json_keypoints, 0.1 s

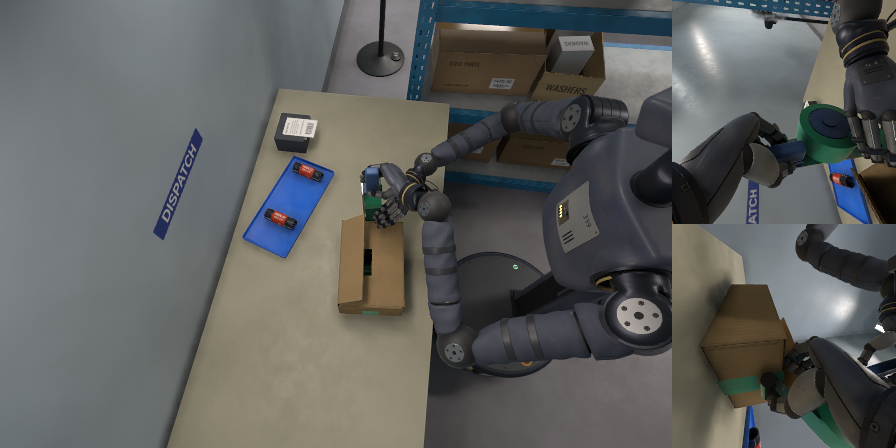R 536 -117 99, 81 37 -44, -13 86 48, 48, tips 16 15 124, 19 81 125, 4 75 124, -12 77 122, -25 81 109. L 565 -124 272, 76 -6 -64, -6 99 -16, 16, tips 15 -31 124, 21 -62 125, 5 -62 125, -13 -57 122, -30 -59 109. Base. Camera 554 394 1164, 10 -41 -91, -99 -9 -7
{"right": {"points": [438.0, -162.0, 152.2, 540.3, -146.7, 82.4, 531.3, -87.6, 115.5], "thumb": [15.6, 15.1, 124.3], "index": [19.1, 81.3, 125.3], "middle": [4.2, 75.5, 124.2], "ring": [-12.5, 76.5, 121.8], "little": [-24.7, 81.4, 108.6]}, "left": {"points": [473.4, -117.1, 349.0, 564.0, -106.3, 269.0, 566.1, -141.6, 274.7], "thumb": [14.9, -31.1, 123.7], "index": [20.6, -61.7, 124.8], "middle": [4.8, -62.2, 125.1], "ring": [-12.8, -56.9, 121.6], "little": [-30.4, -58.5, 109.1]}, "base": [0.0, 0.0, 0.000]}

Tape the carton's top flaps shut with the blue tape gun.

{"right": {"points": [438.7, -158.8, 150.6, 537.5, -122.2, 92.3, 534.9, -105.0, 102.1], "thumb": [18.6, 53.7, 112.3], "index": [20.1, 58.3, 120.8], "middle": [4.2, 68.3, 122.1], "ring": [-12.6, 75.9, 121.8], "little": [-27.6, 76.9, 109.4]}, "left": {"points": [473.8, -113.5, 347.9, 564.7, -110.7, 269.0, 565.9, -131.0, 272.4], "thumb": [19.2, -64.3, 109.0], "index": [19.9, -40.6, 115.6], "middle": [4.4, -50.8, 120.8], "ring": [-11.9, -53.8, 120.1], "little": [-30.0, -57.7, 109.0]}}
